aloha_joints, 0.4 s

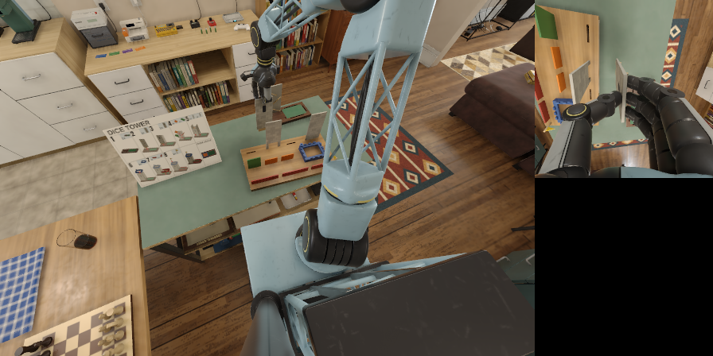R joints 21 29 28 101 -17 49 10, 738 11 264, 11 1 -99, 99 9 11, 0, tips 0 -14 174, 30 9 178, 0 9 177, -30 9 177. Torso joints 509. Camera -4 187 844, 48 -12 -87, -25 -97 0
[0.359, 0.502, 0.489, 1.757, -0.299, 0.847, 0.166, 0.00, 0.000, -0.014, 0.174, 0.030, 0.009, 0.178, 0.000, 0.009, 0.177, -0.030, 0.009, 0.177, 0.509]

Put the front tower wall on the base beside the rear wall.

[0.429, 0.636, 0.464, 1.559, -0.312, 0.912, -0.005, 0.00, 0.000, 0.013, 0.159, 0.030, -0.006, 0.171, 0.000, -0.005, 0.171, -0.030, -0.006, 0.171, 0.509]
